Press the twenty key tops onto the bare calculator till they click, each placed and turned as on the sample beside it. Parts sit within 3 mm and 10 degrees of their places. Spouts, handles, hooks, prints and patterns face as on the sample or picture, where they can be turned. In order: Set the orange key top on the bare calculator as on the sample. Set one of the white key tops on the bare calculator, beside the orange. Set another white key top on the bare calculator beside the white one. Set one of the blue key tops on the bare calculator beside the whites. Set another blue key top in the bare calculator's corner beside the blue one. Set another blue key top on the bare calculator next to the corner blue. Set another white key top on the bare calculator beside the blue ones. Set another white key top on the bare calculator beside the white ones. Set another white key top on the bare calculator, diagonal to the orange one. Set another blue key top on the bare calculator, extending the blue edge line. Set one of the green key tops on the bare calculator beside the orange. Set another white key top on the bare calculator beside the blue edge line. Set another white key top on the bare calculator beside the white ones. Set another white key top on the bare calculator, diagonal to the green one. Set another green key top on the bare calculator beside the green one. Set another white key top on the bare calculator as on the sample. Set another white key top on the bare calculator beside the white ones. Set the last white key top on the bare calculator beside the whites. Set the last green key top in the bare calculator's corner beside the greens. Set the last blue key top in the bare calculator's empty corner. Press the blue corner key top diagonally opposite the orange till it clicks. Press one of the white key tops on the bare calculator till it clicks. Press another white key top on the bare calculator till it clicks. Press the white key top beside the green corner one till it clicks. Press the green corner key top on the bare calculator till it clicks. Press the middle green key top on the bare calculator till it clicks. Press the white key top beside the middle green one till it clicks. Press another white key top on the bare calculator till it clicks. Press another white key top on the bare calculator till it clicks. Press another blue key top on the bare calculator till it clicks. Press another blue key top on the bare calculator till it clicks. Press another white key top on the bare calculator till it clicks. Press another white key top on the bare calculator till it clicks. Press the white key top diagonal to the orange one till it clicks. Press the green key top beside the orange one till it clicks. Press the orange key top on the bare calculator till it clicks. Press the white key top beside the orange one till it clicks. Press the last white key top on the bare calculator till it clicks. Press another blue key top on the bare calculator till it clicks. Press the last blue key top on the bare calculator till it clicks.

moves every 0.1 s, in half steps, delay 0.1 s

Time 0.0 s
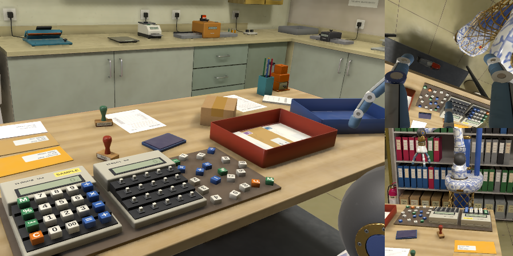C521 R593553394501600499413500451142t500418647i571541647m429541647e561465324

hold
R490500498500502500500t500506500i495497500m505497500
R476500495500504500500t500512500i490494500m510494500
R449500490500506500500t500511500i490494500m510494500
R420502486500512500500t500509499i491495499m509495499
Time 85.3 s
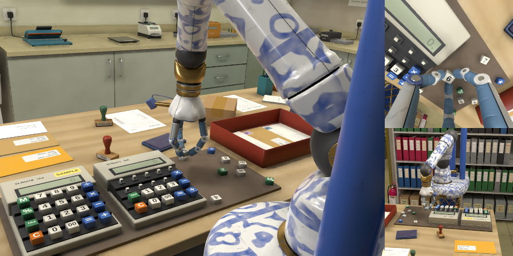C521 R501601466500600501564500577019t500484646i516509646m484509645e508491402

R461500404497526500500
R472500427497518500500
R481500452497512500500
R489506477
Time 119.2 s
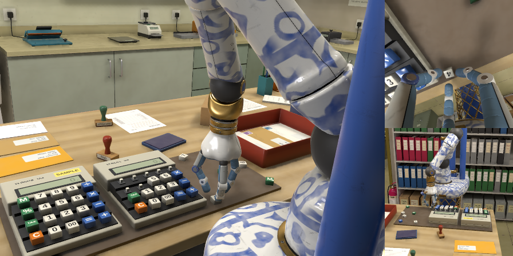C521 R522612440500600500591500459032t500476646i521512646m479512647e506487390

R500518500t500502500i498499500m502499500
R500512500t500504500i496498500m504498500
R500508500m504498500
Rt500504500i496498500m504498500
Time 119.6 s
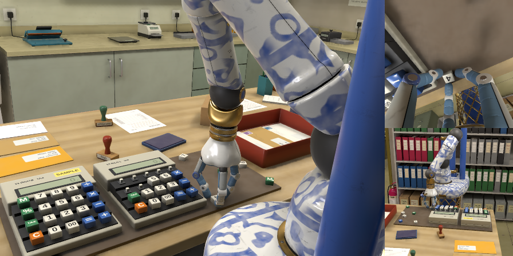C521 R522616440500600500591500459027t500479646i519511646m481511647e505489393

Rt500504500i496498500m504497500
Rt500500499i499499499m502499499
Rt500503499i496497498m506496497
R500498500500498500500t500506497i492495496m509494495
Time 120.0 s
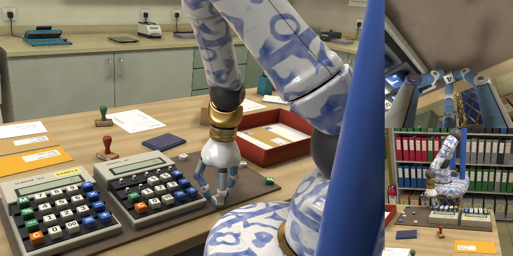C521 R522616440500600500591500459022t500480646i516509646m483510647e505489393

R497482500500492500500i492496496
R492464500500482500500t500505498i495498498m506496497
R484446498500466500500i496499498m506495497
R476436498500450500500
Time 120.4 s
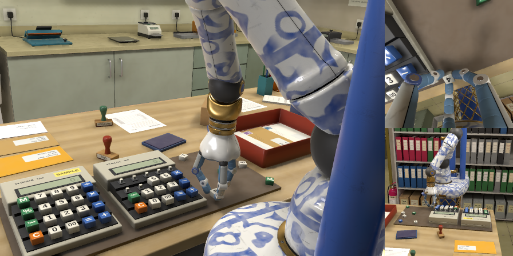C521 R520611440500600500595500468020t500481646i514508645m484510646e506487390

R469448497501430499500t500506498i495498498m507494496e526472464
R460466496501414499500t500507497i494497497
R455484496500406500500i493497497m509493495
R455496493500404500500
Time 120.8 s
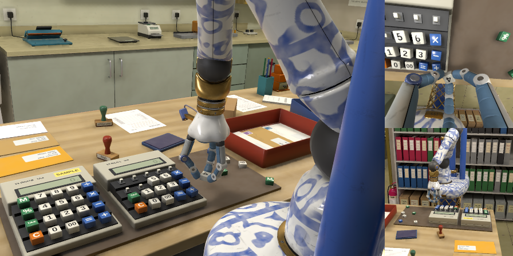C521 R513601439500600500597500525019t500481646i514508645m484510646e513480382

R453500495500402500500t500507497m509492495
R455500496500400500500
R455498496499400501500
R453498495499402501500
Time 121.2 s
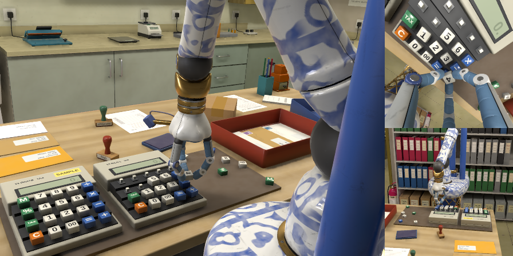C521 R503601439500600500553500585019t500481646i514508645m484509646e516478384

R453500495500400500500e500502508
R456500495501400501500e500504508
R456498495500400503500
R455498496499402501500
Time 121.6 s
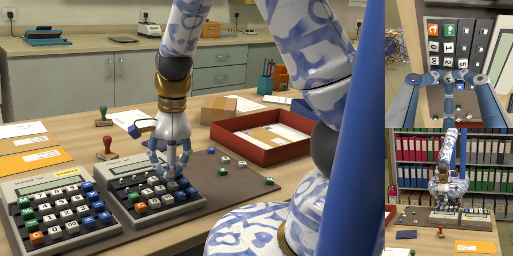C521 R493601438500600500479500598019t500481646i514508645m484509646e516479386

R455500496500402500500
R456500495501406501500m508491495
R462498495501418501500
R469498497501434501500
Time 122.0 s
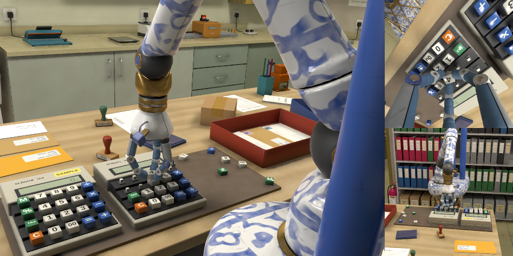C521 R483600437500600500419500559019t500481646i514508645m484509646e516480390

R477500497499450501500
R486500500499468501500
R494506500500484500500t500506497i496499499m507493496
R499510499t500505498i498500500m505493497
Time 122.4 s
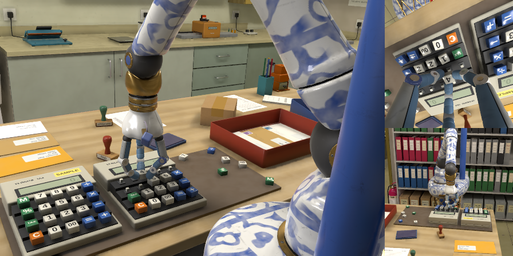C521 R478601437500600500404500529019t500481646i514508645m484509646e516481392

hold
R500502500
Rm506494496
hold
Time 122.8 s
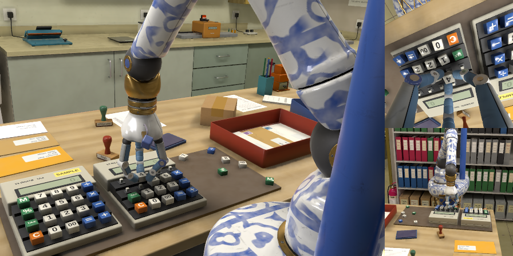C521 R478602436500600500404500528020t500481646i514509646m483508646e515481393

R500500500
R500506497500502500500
R500512497500504500500
R500514497500504500500
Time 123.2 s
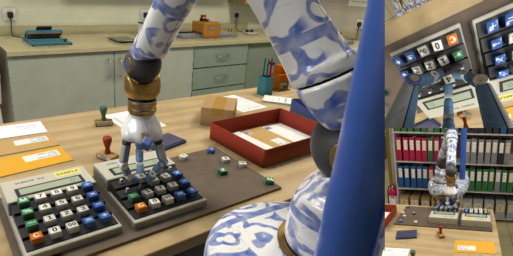C521 R478603436500600500404500529020t500481646i514509646m483509646e515482393

R500514497t500504498i499499499m505496498
R501512499t500501499m502498499
R500508500t500500501i499500500m500499500
Rt500501500i500500501m500499500
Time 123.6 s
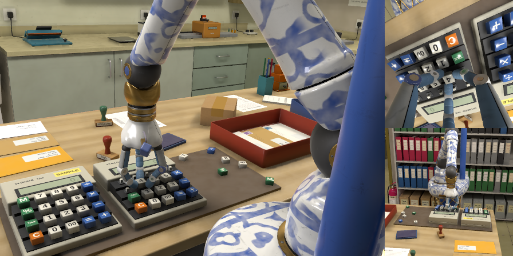C521 R478606436500600500405500530021t500480646i514508646m483509646e514483394

Ri499500500m501499500
Ri499500500
hold
Rt500498499i502501499m499500499
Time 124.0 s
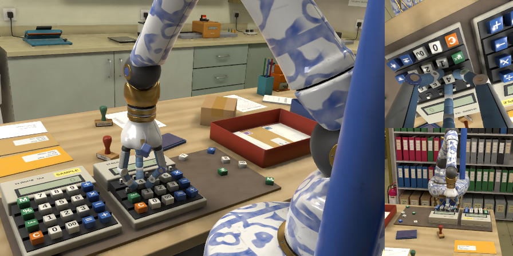C521 R478606436500600500405500530022t500481646i515509646m482510647e513483394

Rt500495500i504502499m497501499
R500498500t500495500
Rt500495501
R501498499i500500501
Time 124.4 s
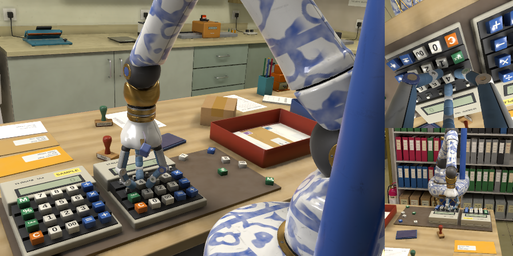C521 R478606436500600500405500530027t500478645i518511646m480510646e513483394

R501498499t500496501
R501496499m501500500
R501492499t500496501
R504486501
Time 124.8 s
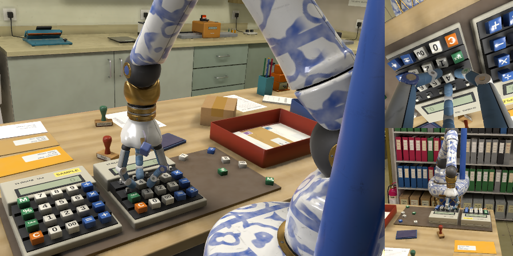C521 R478605436500600500405500530029t500476646i518511646m480511646e514483394

R513480510500506500500t500501501i502501500m500501501
R526478522500512500500i503501500m499501501
R550484543500522500500e517492509
R574492562500530500500e518496519
